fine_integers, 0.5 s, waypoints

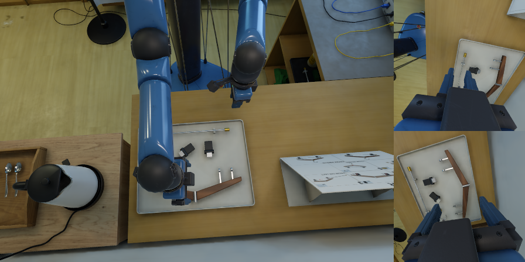R 628 -445 243, 10 16 -98, 84 -54 0, 94. L 488 -158 236, 0 0 -100, 88 -48 0, 28. Base. Camera 699 -437 897, -27 16 -95, 54 84 -2
62802,-44517,24335,-26656,-14550,-2603,9400,48793,-15829,23571,27000,16045,32,2757,0,0,0

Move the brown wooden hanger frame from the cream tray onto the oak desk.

64718,-44434,24589,-26315,-15102,-2637,9400,48746,-15811,23594,27000,16046,25,2756,-2,20,0
